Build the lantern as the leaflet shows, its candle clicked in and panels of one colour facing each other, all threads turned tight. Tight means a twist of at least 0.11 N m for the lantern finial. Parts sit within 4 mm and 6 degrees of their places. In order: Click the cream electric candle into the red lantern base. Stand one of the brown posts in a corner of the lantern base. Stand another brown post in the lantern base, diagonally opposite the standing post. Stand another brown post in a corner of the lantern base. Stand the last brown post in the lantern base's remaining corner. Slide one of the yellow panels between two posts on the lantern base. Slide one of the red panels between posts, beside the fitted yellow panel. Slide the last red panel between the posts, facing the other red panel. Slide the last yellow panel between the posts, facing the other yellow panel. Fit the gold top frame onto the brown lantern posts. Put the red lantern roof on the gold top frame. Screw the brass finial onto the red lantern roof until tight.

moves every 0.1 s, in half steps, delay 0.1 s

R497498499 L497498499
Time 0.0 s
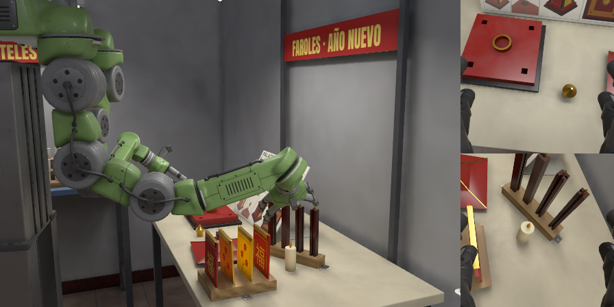C510 R540590541513559580595469508126t518426647i518574647m482574647r482426647e456567485 L452600654570565529540497408126t518574647i518426647m482426647r482574647e401575560

R499492487501506502500
R498482468501514502500
R496472444502522504500
R495464427503528505500 L497500499
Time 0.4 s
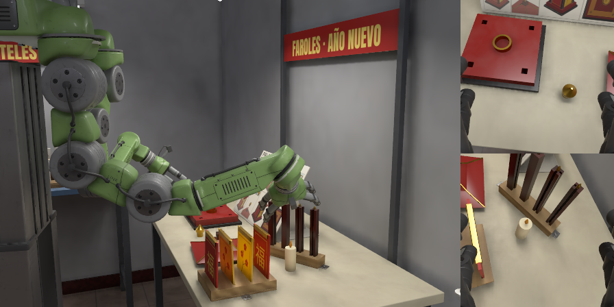C510 R540588537518559579595470501126t518426647i518574647m482574647r482426647e454567484 L452600654570565529540497408126t518574647i518426647m482426647r482574647e401575560

R497458418505532506500
R498456415505534506500
R498456415505536506500
R498456415505536506500
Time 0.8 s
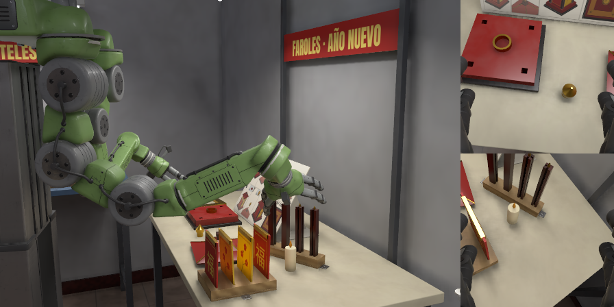C510 R540579519534558575594475477126t518426647i518574647m482574647r482426647e447567480 L452600654570565529540497408126t518574647i518426647m482426647r482574647e401575560

R499456417505534506500
R498456415507534506500
R498456415507536506500
R498456415506536504500
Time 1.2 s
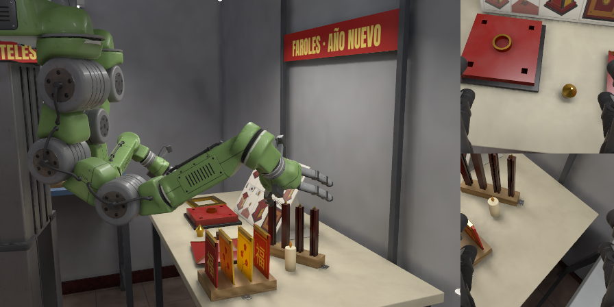C510 R540570501549556566586481452126t518426647i518574647m482574647r482426647e442566477 L452600654570565529540497408126t518574647i518426647m482426647r482574647e401575561

R498456415506536504500
R498456415506536504500
R499456417508536503500
R499456417508536503500
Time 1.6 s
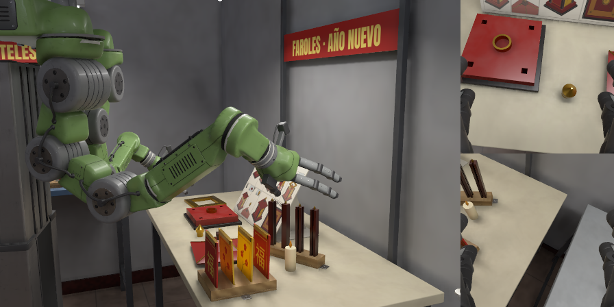C510 R541561482564555554570487430126t518426647i518574647m482574647r482426647e439564474 L452600654570565529540497408126t518574647i518426647m482426647r482574647e401575561

R498456415507536501500
R498456415507536501500e501492484
R499456417507536501500e505492482
R499456417507536501500e507490481
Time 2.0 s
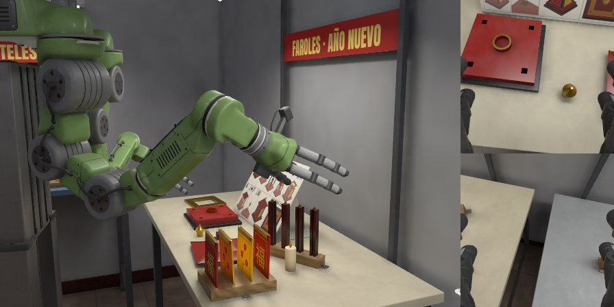C510 R541552463575553539550493414126t518426647i518574647m482574647r482426647e438561471 L452600654570565529540497408126t518574647i518426647m482426647r482574647e401575561

R499456417506536499500
R500456419508534498500
R499460426507532497500
R498464435505528497500
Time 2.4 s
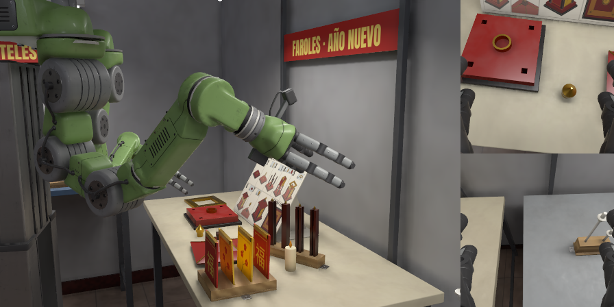C510 R542542445583551522526498404126t518426647i518574647m482574647r482426647e440558467 L452600653570565529540497408126t518574647i518426647m482426647r482574647e401575561

R498476457502520499500
R499488483
hold
hold
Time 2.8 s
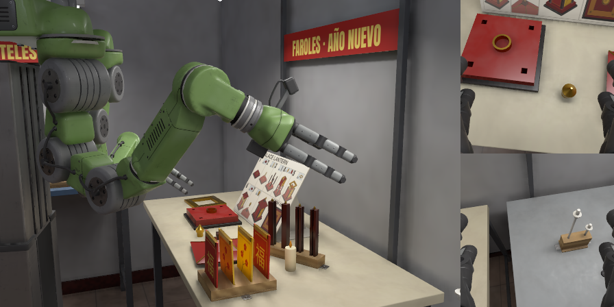C510 R542538437586550513515500401126t518426647i518574647m482574647r482426647e441556464 L452600653570565529540497408126t518574647i518426647m482426647r482574647e401575561

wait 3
R496498502
hold
R496498502
hold
hold
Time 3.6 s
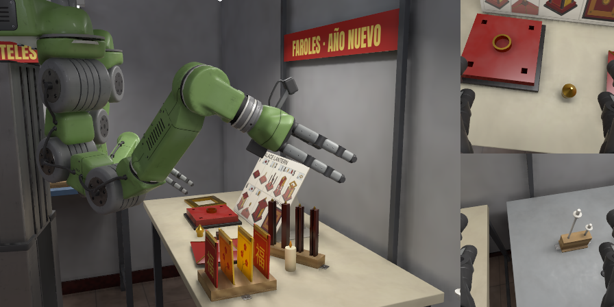C510 R542538437586550513515500401126t518426647i518574647m482574647r482426647e441556465 L452600653570565529540497408126t518574647i518426647m482426647r482574647e401575561

hold
L502500499
L508502498496502502500
L516502497495502503500
L524504495492502506500
L534506493490504507500
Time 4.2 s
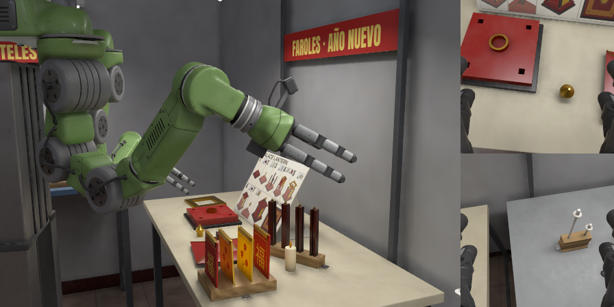C510 R542538437586550513515500401126t518426647i518574647m482574647r482426647e441556465 L454601653570566527539496408126t518574647i518426647m482426647r482574647e400575562

L544506491489504510500
L551504487488504512500
L560502481488504512500
L568498475489504514500
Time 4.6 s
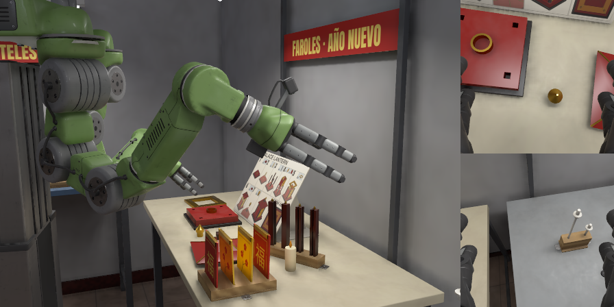C510 R542538437586550513515500401126t518426647i518574647m482574647r482426647e441556465 L464602651565573520538491408126t518574647i518426647m482426647r482574647e399575568

L575496467492504515500
L580490458494502516500
L585486450498502514500
L587478440501502511500
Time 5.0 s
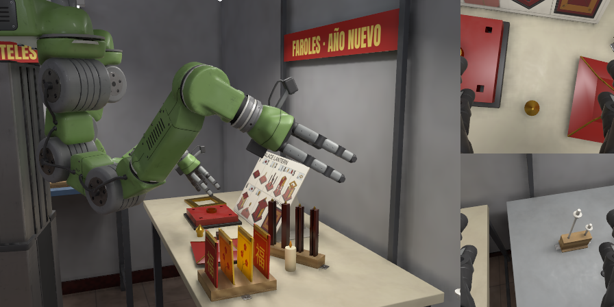C510 R542538438586550513515499401126t518426647i518574647m482574647r482426647e441556465 L480602644557581513537490408126t518574647i518426647m482426647r482574647e400574576

L586474429504504509500
L584468419507504506500
L581464409510504502500
L577460400511504499500
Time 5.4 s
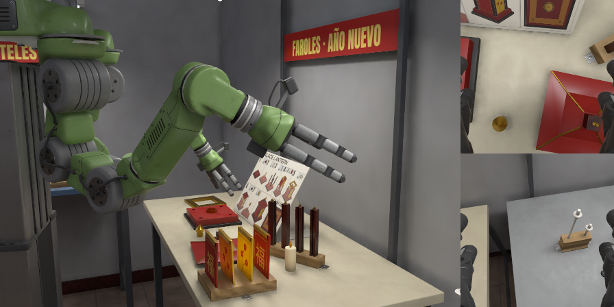C510 R542538438586550513515499401126t518426647i518574647m482574647r482426647e441556465 L498597629550585515536496407126t518574647i518426647m482426647r482574647e406572582

L572456394509504496500
Re500502500 L561452390507504492500e528480494
Re502504499 L551450388507504490500e525478488
L541450388506502489500
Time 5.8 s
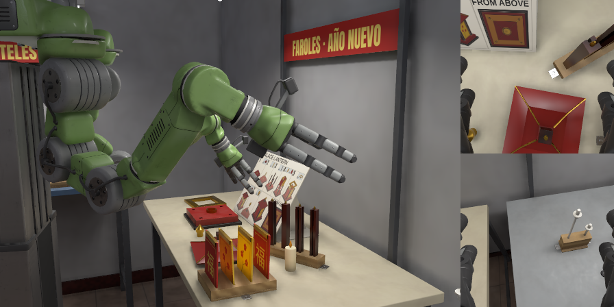C510 R542538437586550513515499401126t518426647i518574647m482574647r482426647e441557465 L514588607552583521534502406126t518574647i518426647m482426647r482574647e413568582

L533450392505502487500
L523452399502504486500
L514456407500504487500
L509462419499502487500
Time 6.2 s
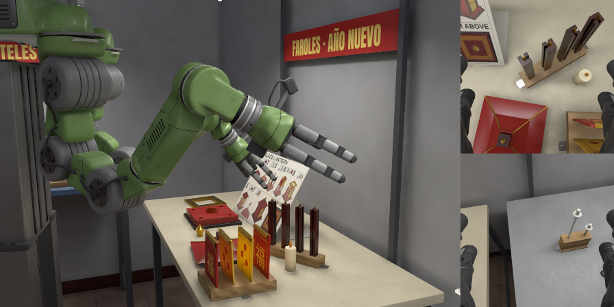C510 R542539437586550513515499401126t518426647i518574647m482574647r482426647e441557465 L522577584560577524533503406126t518574647i518426647m482426647r482574647e417565578

R496498502 L504468432499502489500
L502472446498502492500
L499480461499502494500
L499488478
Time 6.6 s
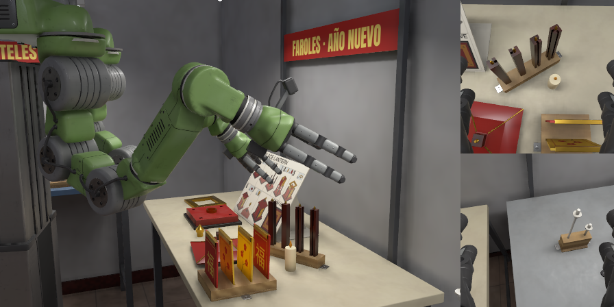C510 R542539437586550513515500401126t518426647i518574647m482574647r482426647e441557465 L524570568566572523532501405126t518574647i518426647m482426647r482574647e420564575

L497494493499502498500
hold
hold
hold
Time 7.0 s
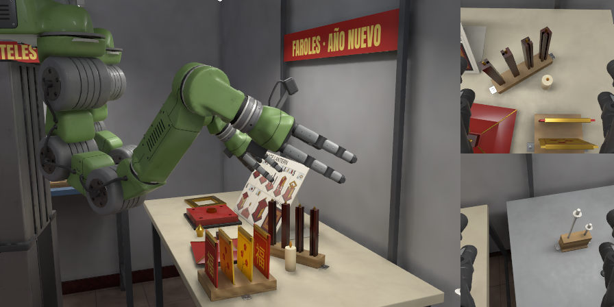C510 R542539437586550513515500401126t518426647i518574647m482574647r482426647e441557464 L524568565567571522531500405126t518574647i518426647m482426647r482574647e420564574

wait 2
L495500503
hold
L497498504
hold
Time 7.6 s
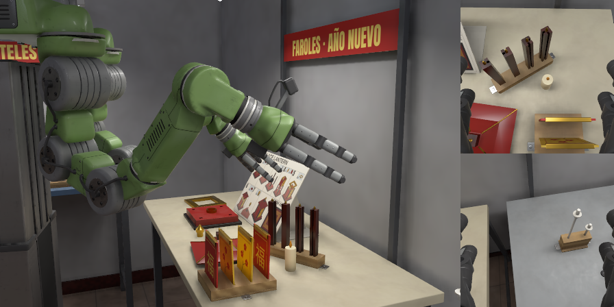C510 R542539437586550513515500401126t518426647i518574647m482574647r482426647e441557464 L524569565567571522531500405126t518574647i518426647m482426647r482574647e419564574

hold
L509526500499500503500
L521556497498500505500t500497500i500503500m500503500r500497500
L531578496497500508500t500492500i500509500m500509500r500491500
L538588496495500509500t500488500i500512500m500512500r500488500
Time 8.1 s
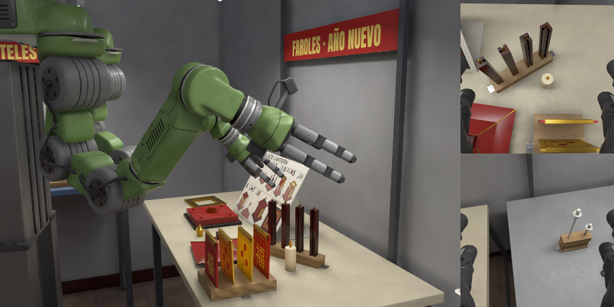C510 R542538437586550513515500401126t518426647i518574647m482574647r482426647e441557465 L526574565566572522531500405126t518573647i518427647m482427647r482573647e421565574

L540596495495500509500t500489500i500511500m500511500r500489500
L540598495496500511500t500492500i500511500m500511500r500489500
L538596496496500511500t500494500i500511500m500511500r500489500
L536590497497500508500t500495500i500511500m500511500r500489500
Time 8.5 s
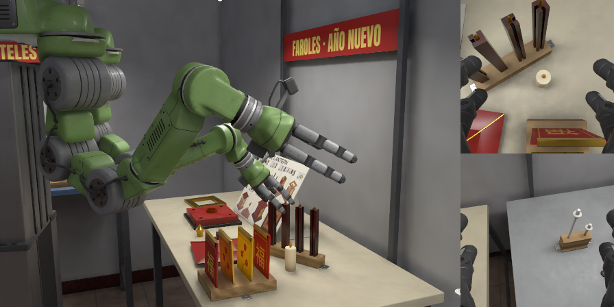C510 R542539437586550513515500401126t518426647i518574647m482574647r482426647e441557465 L535595564559578520531500405103t518560647i518441647m482441647r482559647e427567573

L530582497496500506500t500495500i500511500m500511500r500489500
L524570500496500506500t500493500i500511500m500511500r500489500
L517556503t500492500i500511500m500511500r500489500
L511540504t500491500i500512500m500512500r500488500
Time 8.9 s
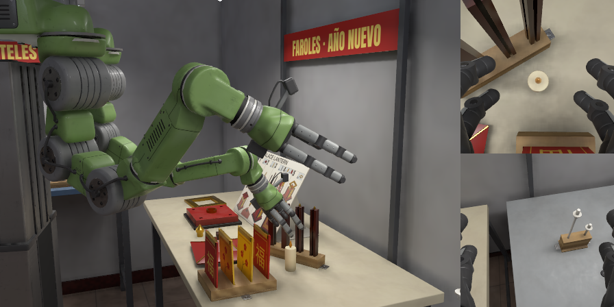C510 R542539437586550513515500401126t518426647i518574647m482574647r482426647e441557464 L542613563554582519532500405083t518553647i518454647m482454647r482546647e434568572

L504522503t500491500i500505500m500505500r500495500
Lt500491500i500505500m500505500r500495500
L498498501t500491500
Lt500496499i500509498m500509498r500491498
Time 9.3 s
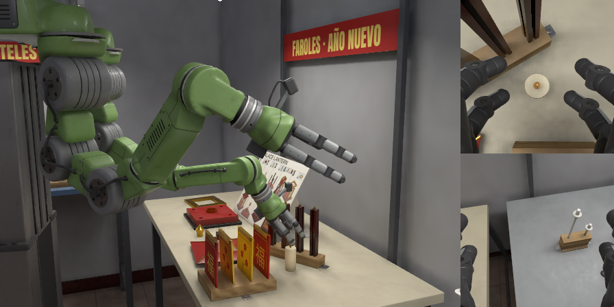C510 R542539437586550513515500401126t518426647i518574647m482574647r482426647e441557465 L544619563554582518532500405062t518542647i518463647m482463647r482537647e435569572

Lt500479494i500534489m500534489r500466489
Lt500497500i500499500m500499500r500501500
L501508502i500491502m500491502r500509502
L505528502
